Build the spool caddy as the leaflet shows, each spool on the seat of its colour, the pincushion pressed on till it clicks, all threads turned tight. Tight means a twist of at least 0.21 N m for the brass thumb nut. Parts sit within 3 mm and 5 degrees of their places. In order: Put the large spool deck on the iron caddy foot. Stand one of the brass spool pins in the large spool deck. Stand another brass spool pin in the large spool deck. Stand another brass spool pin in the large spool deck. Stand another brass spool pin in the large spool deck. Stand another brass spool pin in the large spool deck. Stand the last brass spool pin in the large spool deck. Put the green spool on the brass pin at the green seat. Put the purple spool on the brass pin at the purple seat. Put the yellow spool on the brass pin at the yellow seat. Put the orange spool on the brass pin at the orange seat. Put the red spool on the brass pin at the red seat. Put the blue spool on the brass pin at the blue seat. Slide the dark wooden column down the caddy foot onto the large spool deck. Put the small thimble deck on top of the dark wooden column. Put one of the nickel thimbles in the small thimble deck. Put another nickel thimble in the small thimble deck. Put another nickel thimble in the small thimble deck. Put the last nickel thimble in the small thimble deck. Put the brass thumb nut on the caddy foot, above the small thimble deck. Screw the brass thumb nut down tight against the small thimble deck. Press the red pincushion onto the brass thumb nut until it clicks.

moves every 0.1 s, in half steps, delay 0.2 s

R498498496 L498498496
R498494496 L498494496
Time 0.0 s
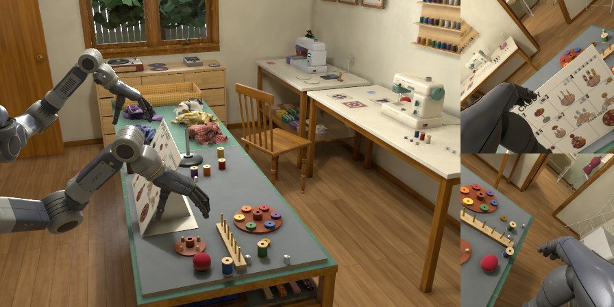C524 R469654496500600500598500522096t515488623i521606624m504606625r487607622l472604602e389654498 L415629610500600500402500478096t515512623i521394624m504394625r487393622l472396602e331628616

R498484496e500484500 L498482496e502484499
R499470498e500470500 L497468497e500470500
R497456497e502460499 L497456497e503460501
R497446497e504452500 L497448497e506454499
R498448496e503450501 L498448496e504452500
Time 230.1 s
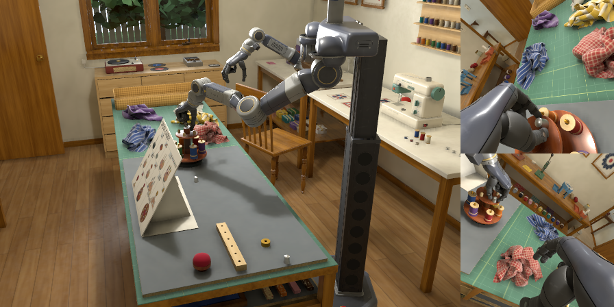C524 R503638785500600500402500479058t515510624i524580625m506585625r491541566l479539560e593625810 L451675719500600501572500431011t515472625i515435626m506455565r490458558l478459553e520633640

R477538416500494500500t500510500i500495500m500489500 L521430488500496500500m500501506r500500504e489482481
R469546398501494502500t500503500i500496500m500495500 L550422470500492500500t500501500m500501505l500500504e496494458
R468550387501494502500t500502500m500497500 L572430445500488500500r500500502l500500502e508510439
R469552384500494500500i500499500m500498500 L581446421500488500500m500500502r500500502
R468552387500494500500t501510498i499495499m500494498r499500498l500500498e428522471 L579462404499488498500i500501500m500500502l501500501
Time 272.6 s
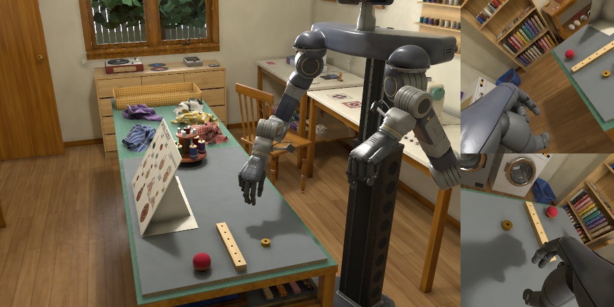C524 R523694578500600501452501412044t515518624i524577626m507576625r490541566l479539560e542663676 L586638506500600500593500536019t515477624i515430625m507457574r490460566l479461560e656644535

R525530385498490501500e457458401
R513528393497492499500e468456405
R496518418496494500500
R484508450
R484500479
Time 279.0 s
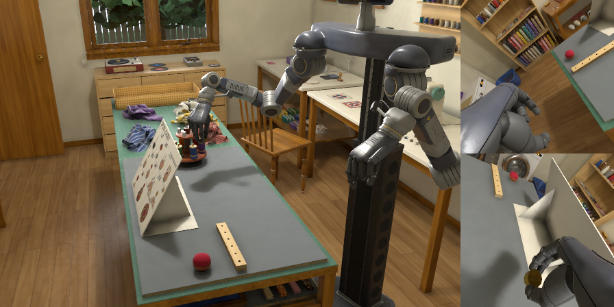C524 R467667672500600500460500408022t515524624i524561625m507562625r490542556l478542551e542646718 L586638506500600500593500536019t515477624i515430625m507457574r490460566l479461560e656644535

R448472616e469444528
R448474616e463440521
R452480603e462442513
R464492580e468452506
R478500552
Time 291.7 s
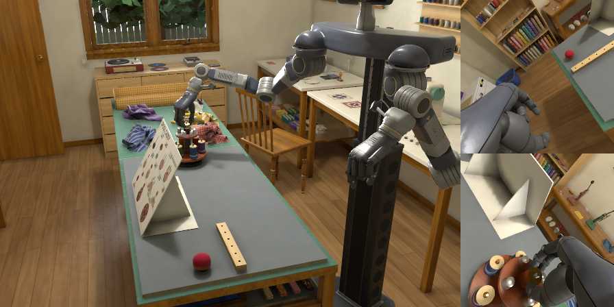C524 R449668710500600500416501445023t514528624i524565625m506566625r490540563l479539557e543638727 L586638506500600500593500536019t515477624i515430625m507457574r490460566l479461559e656644535

R503496501500596500500r500500497
R503496501500596500500r500501497l500500498e495518478
R504496500500596500500
R504496500500596500500t503515496r500501497l500500498
R505496502500596500500e446496468
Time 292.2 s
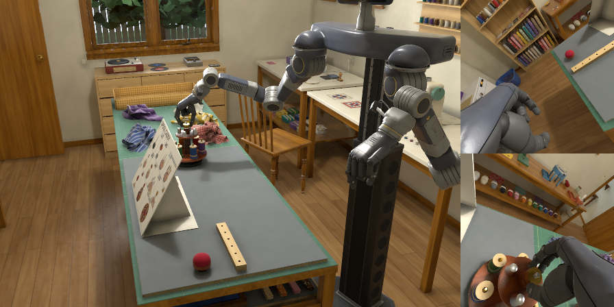C524 R449668710500600500405500532022t514528624i524565625m506565625r490541559l479540554e545646721 L585638506500600500593500536019t515477624i515430625m507457574r490460566l479461559e656644535

R505496502500594500500
R504496500502576499500i498491497r500501499l500501499
R504496500502554499500
R505496502500528500500
Rr499501499l500501499
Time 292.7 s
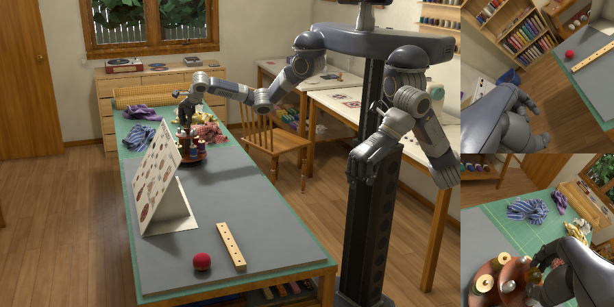C524 R449668710499600500452499588022t515528624i524565625m506565624r490542557l478541552e532644712 L585638506500600500593500536019t515477624i515430625m507457574r490460566l479461560e656645535

hold
hold
R504496500502494499500t500511497i499493498m500495498
R504496500502486499500t500504499i500498499m500498499e507496510
R504496500499472498500t500499500i500501500m500501500
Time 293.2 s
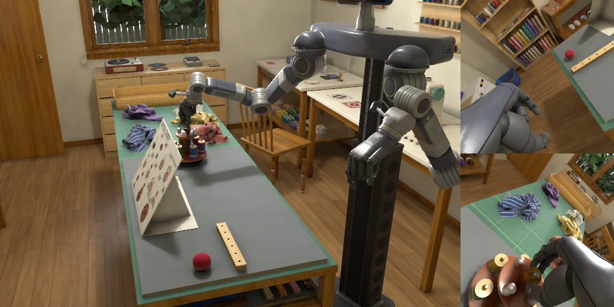C524 R449668710499600501454499589022t515528624i524565625m506565624r490542556l478542551e532644712 L585638506500600500593500536019t515477624i515430625m507457574r490460566l479461560e656645535

R504496500499456498500t500498500i500502500m500502500
R503498501500434500500t499497500i500503500m500503500
R503498501498418501500t499496500i500503500m500504500e552508536
R502500499498410501500i500503500
R500500500500408500500
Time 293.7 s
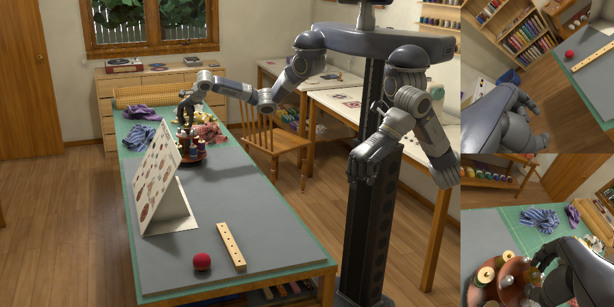C524 R450668710500600500417500557029t516525624i524569625m506568625r490542556l478542551e541646719 L586638506500600500593500536019t515477624i515430625m507457574r490460566l479461560e656645535

R500500500500408500500m500501500r501498503l500500502e528484531
R500498500498408501500t500499500m500501500r500498506l501498505
R500498500498408501500r500499505l500499503
R500498500498408501500m501501501r500500503l501498505
R502498499498408501500r500500502l501499504
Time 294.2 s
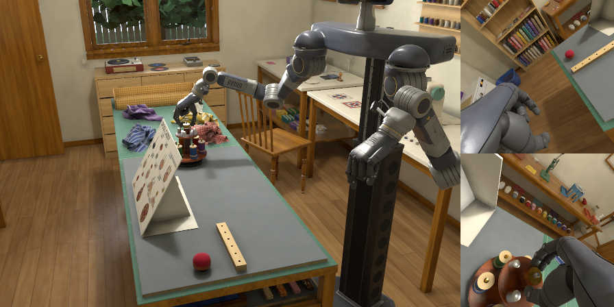C524 R449668710500600501404501473034t515522624i524571625m506571625r490540561l478540555e546641726 L586638506500600500593500536019t515477624i515430625m507457574r490460566l479461560e656644535

R502498499498408501500r500500502
R501500497500408500500r500500502l500500502
R502498499500412500500r500500502
R502496499498428501500r500500502l500500501
R502496499498448501500r500500502
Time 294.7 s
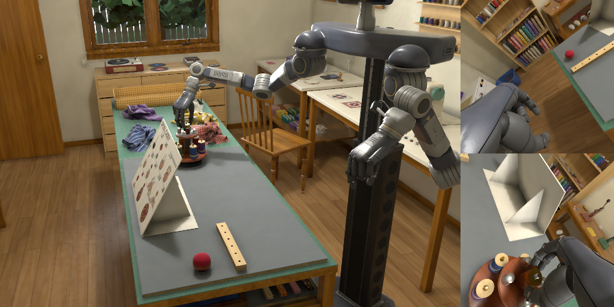C524 R449668709500600501458501409034t515522624i524571625m507571626r490540564l478539559e531629725 L585638506500600500593500536019t515477624i515430625m507457574r490460566l479461559e656644535

R504498500500472500500r500500502
R504498500
hold
hold
R502498504500504500500t500504500i499496500m500495500
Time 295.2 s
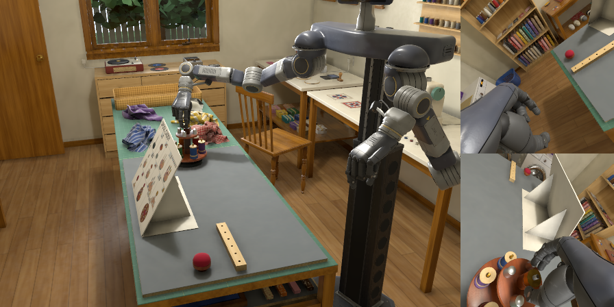C524 R449668709500600500481500402034t515522624i524571625m507571626r490540566l479539560e525623722 L586638506500600500593500536019t515477624i515430625m507457574r490460566l479461560e656644536

R500500504500508500500t500505500i499495500m500494500e506496508
R500500504501516502500m500494500e517508512
R502498504501528502500t500504500i500495500m500496500
R503498503500556500500t500502499i500499499m500498499
R503498503500582500500t501508498i500496499m499495498r500500498l500500498
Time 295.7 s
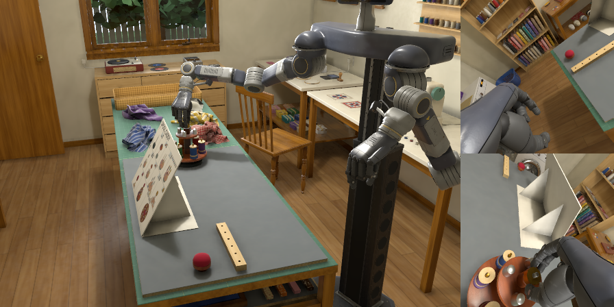C524 R449668710500600500469500405026t515526624i523567626m507566626r490540566l479539560e528625725 L585638506500600500593500536019t515477624i515430625m507457574r490460566l479461560e656644535

R503498503500594500500t502514496i499493498m499493497r500500497e574554517
R504498500500596500500t502516496i499492498m499492497l501500497
R504498500500596500500i498490497m500492497r500500497
R502498499498596501500r500500497l501501497
R502498499499596503500
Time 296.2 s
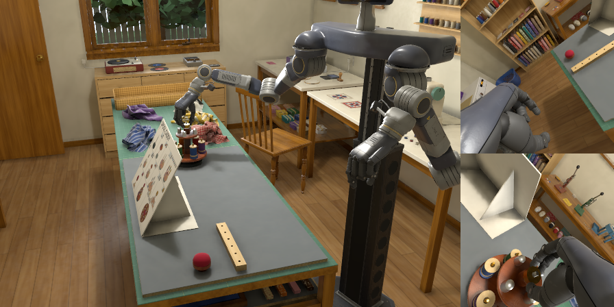C524 R449668711501600501408501461022t515528624i524567625m506564625r490540563l479539557e545639727 L586638506500600500593500536019t515477624i515430625m507457574r490460566l479461560e656644535

R503496501501596502500t503515496r500500497l500500498e495518480
R503498501500596500500i499491498l500500498
R503498501500596500500r500501497l500500498
R503496501500596500500e443494467
R501498502502592499500m500494498r500501498l500501498
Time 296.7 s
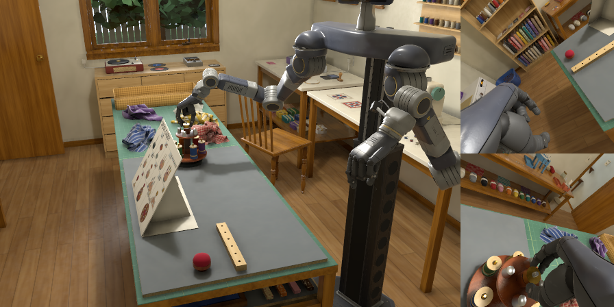C524 R450668710499600500413500548022t515528624i524566625m506563625r490540559l479540553e543645721 L586638506500600500593500536019t515477624i515430625m507457574r490460566l479461559e656644535

R501496502502576499500
R501496502500554500500m500495498r499501498
R501498502499528498500
R501496502501510497500
hold
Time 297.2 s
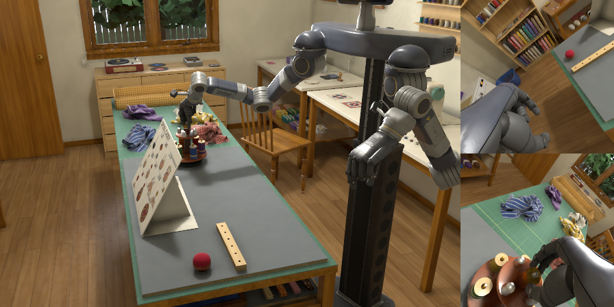C524 R450668710499600500455500589022t514527624i524565625m506563625r490542556l478541551e532643713 L586638506500600500593500536019t515477624i515430625m507457574r490460566l479461559e656644535

hold
R502498504500494500500t503513497i499494498m500496498r500501500l500501500
R502498504500486500500t501504499i500498499m500498499l500501500
R501498502500472500500t500499500i500501500m500501500r500499500l500499500e517500519
R501498502499458498500t499498500i500502500m500503500r500499500l500499500
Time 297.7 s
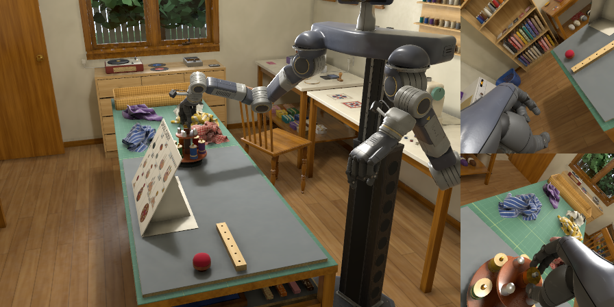C524 R450668710499600500451499587022t515527624i524565625m506563625r490542556l478542551e533643714 L586638506500600500593500536019t515477624i515430625m507457574r490460566l479461560e656644535

R499498503499436498500t499497500i500503500m500504500
R501500502500416500500t500496500i500505500m500505500e551506534
R503500501500410500500t500496500m500506500r500499504l500500503
R503500501500408500500r500499503l501499503
R502500499500408500500t501500500r500499507l501499506
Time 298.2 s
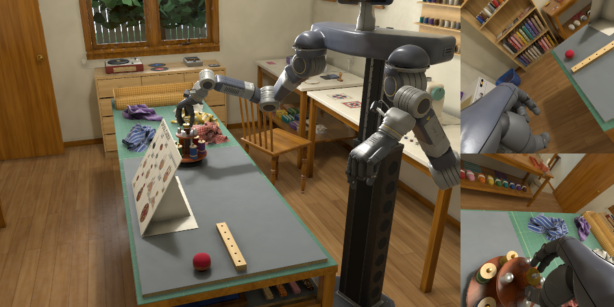C524 R449668710500600501409500541033t514522624i524571625m506569625r490541557l478541552e544644722 L586638506500600500593500536019t515477624i515430625m507457574r490460566l479461560e656644535

R501498502498408501500e511476530
R501500502497408499500l501499504
R500498500498408501500r500500502
R502498499498408501500r500500502
R502498499500408500500l500500501
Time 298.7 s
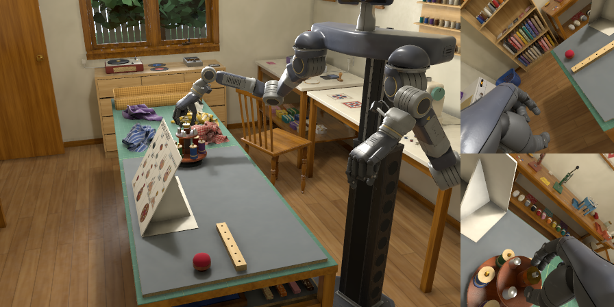C524 R449668710500600501410500457035t515522624i524571625m506571625r490540564l479539558e545638728 L586638506500600500593500536019t515477624i515430625m507457574r490460566l479461560e656645535

R502498499500408500500l500500501
R502498499500410500500
R502498499498428501500r500500501
R503496497498448501500
R504496498500472500500
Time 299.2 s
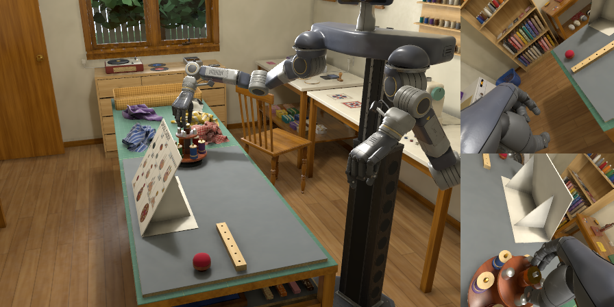C524 R449668710500600500469500405035t515522624i524571625m506571625r490540566l479539559e528625725 L585638506500600500593500536019t515477624i515430625m507457574r490460566l479461560e656645535

hold
hold
hold
R504500498500504500500t500504500i500496500m500496500e505498506
R505500496500508500500t500505500
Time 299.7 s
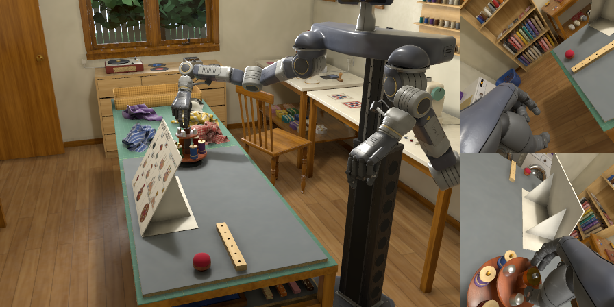C524 R449668710500600500481500402035t515522624i524571625m506571625r490540566l479539560e524622723 L586638506500600500593500536019t515477624i515430625m507457574r490460566l479461560e656645535

R504498498500516500500i500495500m500496500
R504498500500530500500t500499500i499495500m500496500
R503500501501556502500t501501500i499500500m501500500
R503500501501582502500t501505499i499499500m500499500r500500499l500500499
R503498501500594500500t501512498i500497499m500497499r500500497l501500498
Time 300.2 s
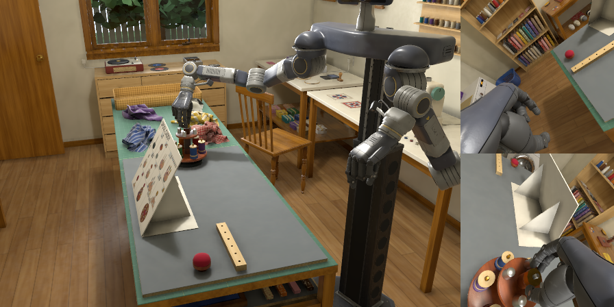C524 R449668710500600500456500410027t515524624i524565625m506566625r490540566l479539560e532628727 L585638506500600500593500536019t515477624i515430625m507457574r490460566l479461559e656645535

R504496500500596500500t501518495i499492498m499493497l501500497e561542509
R504496498500596500500t502516496r500500497
R502498499498594501500t503515496i499491497m500492497r500500497l501500497
R502496499499594503500r500500497
R503496501501596502500t503515496r500500497l501501498
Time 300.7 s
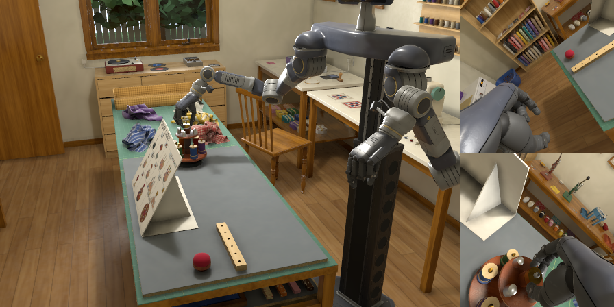C524 R449668710500600500402501478022t514528624i524566625m506565624r490540562l479539556e547640728 L586638506500600500593500536019t515477624i515430625m507457574r490460566l479461560e656644535

R504496500500596500500r500500497l500500498e473510475
R504496500500596500500
R504496500500596500500i498491498r500501497l500500498
R504496500500594500500e434488462
R504496500502576499500
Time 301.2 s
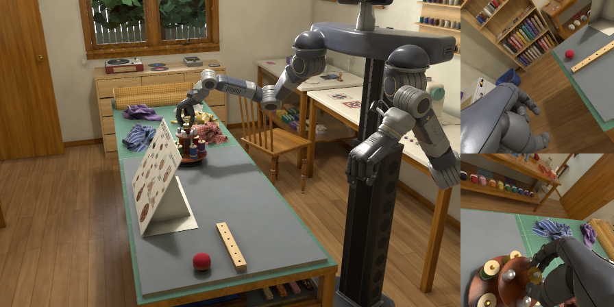C524 R449668710499600500422500563022t515528624i524566625m507565625r490540559l479539553e540644720 L585638506500600500593500536019t515477624i515430625m507457574r490460566l479461560e656644535

R504496500501554497500r500501499l500501499
R504496500501530497500t502510497i499493498m500495498
Rt502510498r500501499l500501499
R505496502500500500500r499501499l500501499
Ri498493498
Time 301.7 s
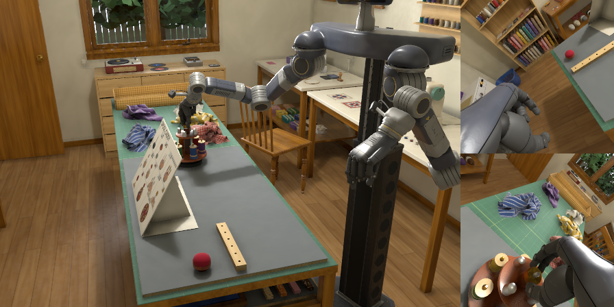C524 R449668710500600501456499590023t515528624i524566625m507565625r490541557l479540551e531641714 L585638506500600500593500536019t515477624i515430625m507457574r490460566l479461560e656645535

R504496500t501508498i499495499m499496499
R504496500500492500500t500503500i500498500m500499500r501500500
R504494500500484500500t500499500i500501500m500501500l500499500
R504494500500474500500t499498500i500502500m501502500
R503494501500462500500t499497500i500503500m500504500e523500522
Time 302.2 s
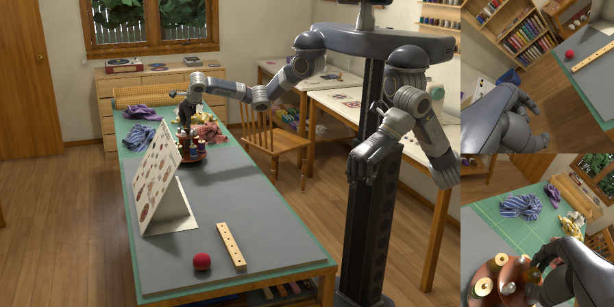C524 R450668710500600500450500587024t516527625i525567626m507566625r491542556l478541551e533642715 L585638506500600500593500536019t515477624i515430625m507457574r490460566l479461560e656645535

R502496499500440500500t499496500i500504500m500504500
R500498500500420500500
R501500502500410500500m500502500r499499504l501499502e552502536
R501500502498408501500l501499505
R502498499498408501500t500499500i499500500m500501500r499499507
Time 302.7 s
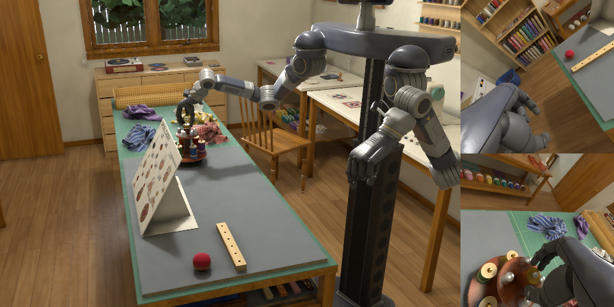C524 R449667710500600501409500542033t515523625i524572626m507571625r491541557l478540551e544643723 L586638506500600500593500536019t515477624i515430625m507457574r490460566l479461559e656645535

R500498500498408501500
R500498500500408500500r500500504l500500504
R501498502500406500500r500500502l500500504e479464516
R500498500498406501500r500500502l500500503
R500498500498408501500r500500502
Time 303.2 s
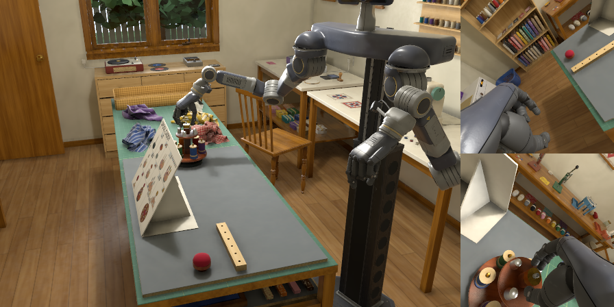C524 R449668710501600502410501457034t515522625i524572626m507571625r490540564l479539558e545637729 L586638506500600500593500536019t515477624i515430625m507457574r490460566l479461559e656644535

R502498499497408499500
R502498499500412500500
R503498497499432503500
R504500498498456501500
R504500500500474500500
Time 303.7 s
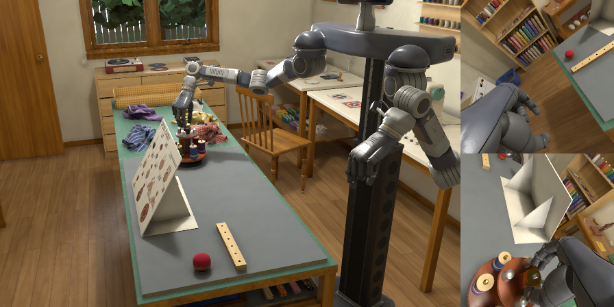C524 R449668709500600500468500405035t515522625i524572626m507571625r490540566l478539559e529625725 L585638506500600500593500536019t515477624i515430625m507457574r490460566l479461560e656644535

R503500501502484499500
hold
hold
hold
R503500501500504500500t500506500i500493500m500495500
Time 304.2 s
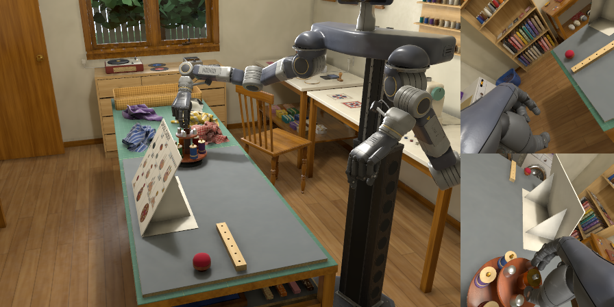C524 R449668709500600500481500402035t515522625i524572626m507571625r490540566l478539559e525622723 L586638506500600500593500536019t515477624i515430625m507457574r490460566l479461560e656645535

R502500504500508500500e507500506
R502498504501516502500i500493500e515506513
R501498502501528502500t500499499m500495500
R503500501500556500500t500507498i500496498m499498499r500500499
R503500501500582500500t501514496i499493497m499496498r500500497l501500497
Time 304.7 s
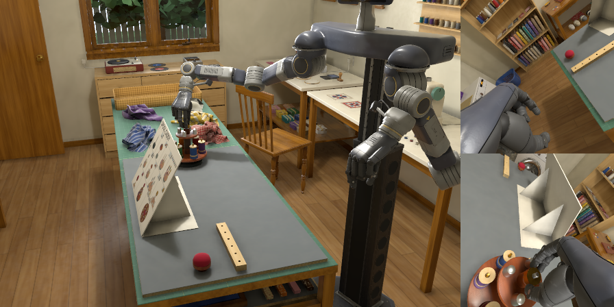C524 R449668710500600501469501405026t515525625i524566626m507566625r490540566l478539559e528624725 L585638506500600500593500536019t515477624i515430625m507457574r490460566l479461560e656644535

R503498503501594502500t502519495i499491497m499495497e576550522
R503496503499596503500t502515496i498492498m500496498r500500497
R503496501498596501500t503515496i498490497m500495498r500500497l501500498
R500496500498596501500l501501498
R501496502498596501500r500500497l500500498
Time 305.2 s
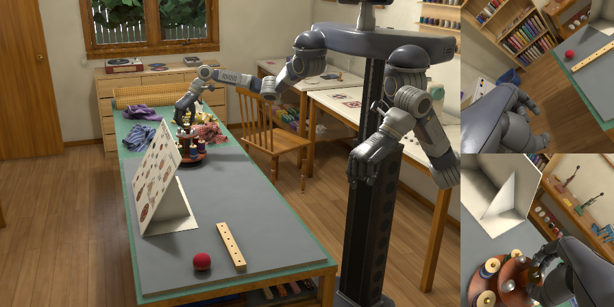C524 R449668710500600501408501461022t515528624i524566625m506565624r490540562l479539556e546637729 L586638506500600500593500536019t515477624i515430625m507457574r490460566l479461560e656644535

R503496501501596502500r500500497l500500498
R503496501500596500500e474510477
R501496502500596500500r500501497l500501498
R501496502502596499500
R503496503502594499500e434488462
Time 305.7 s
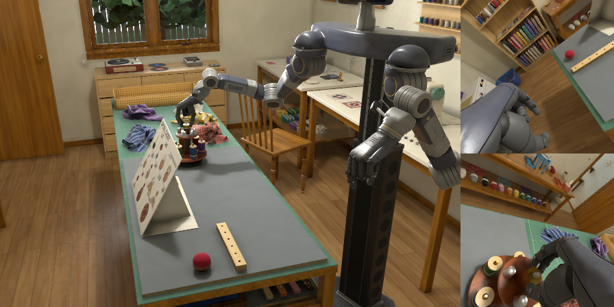C524 R449668710500600499412500548022t515528624i524565625m506564624r490540559l479540553e543642723 L586638506500600500593500536019t515477624i515430625m507457574r490460566l479461559e656644535

R503496503502576499500t503516496r500501499l500501499
R503496503502554499500
R503496503502530499500
Rr499501499l500501499
hold
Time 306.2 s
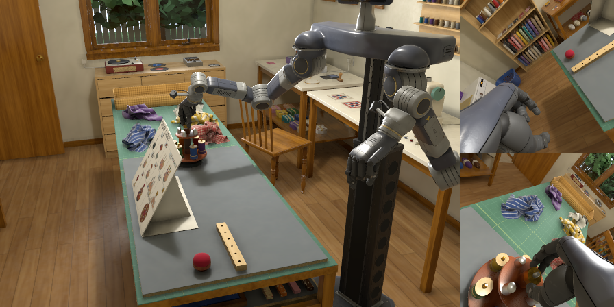C524 R449668710499600500455499589022t514528624i524565625m506564624r490542557l478541552e532641716 L585638506500600500593500536019t515477624i515430625m507457574r490460566l479461560e656644535

hold
R502494504499492498500t502512497i498493498m500497499
R502494504499484498500t501504499i499497499m500499499
R502492504500474500500t500499500i500501500m500501500
R503492503500462500500t499498500i501502500m500503500e523500522
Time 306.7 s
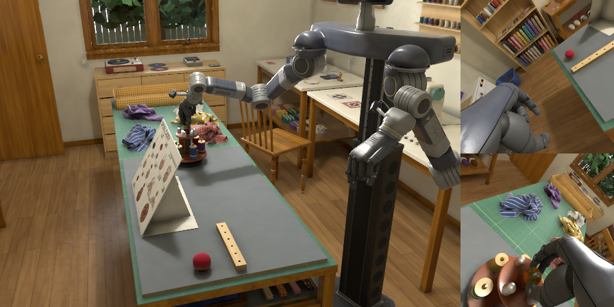C524 R449668710500600500450500587023t515527624i524565625m506564624r490542556l478542551e532641716 L586638506500600500593500536019t515477624i515430625m507457574r490460566l479461560e656644535

R503496501500440500500t499498499i501504500m500504500e539502533
R501498502500418500500t499497499i500505500m500504500
R503500501499408498500t500498500
R502502499499408498500i500502500e544494533
R502502499500406500500i500501500m500501501r500500502l501498502
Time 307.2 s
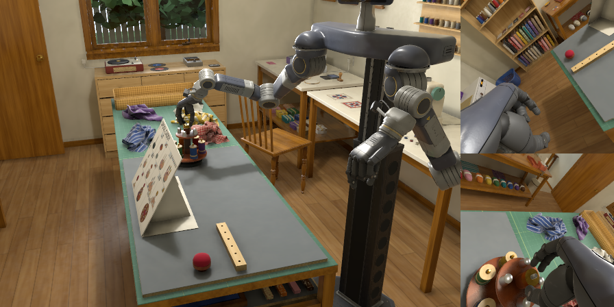C524 R449667711500600501409500543032t514522624i524570625m506569624r490542556l478542551e544642724 L586638506500600500593500536019t515477624i515430625m507457574r490460566l479461560e656644535

R502500499498406501500m500502501r501498506l500499503
R502498499498406501500r500500505l500499504
R502498499498406501500r500499503l500499503
R499498498497406499500r500500502l501497504
R501500497499408498500r500500502l501498503
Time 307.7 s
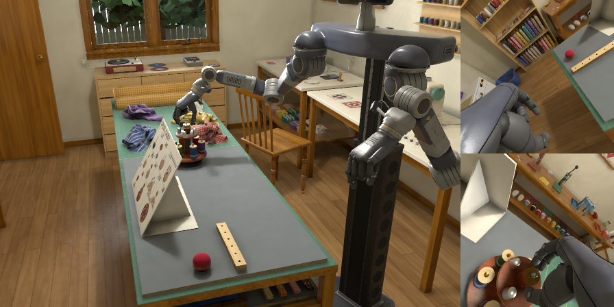C524 R449667710500600501410500457034t515522624i524571625m506571625r490541561l478541555e546636730 L586638506500600500593500536019t515477624i515430625m507457574r490460566l479461559e656644535

R501498497498408501500r500500502l501500504e433448489
R502498499498412501500r500500502l501500502
R502498499499432503500r500500502
R504500498501456502500l500500501
R504500500500474500500m500501500r500500501
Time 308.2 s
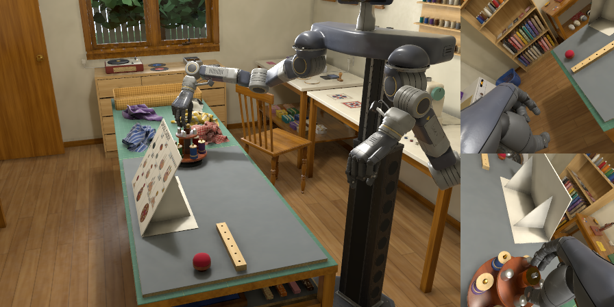C524 R449668710500600500468500405034t515522624i524571625m506571625r490541564l479539559e529624726 L585638506500600500593500536019t515477624i515430625m507457574r490460566l479461559e656644535

R504500500500484500500r500499501
R503500501
hold
hold
hold
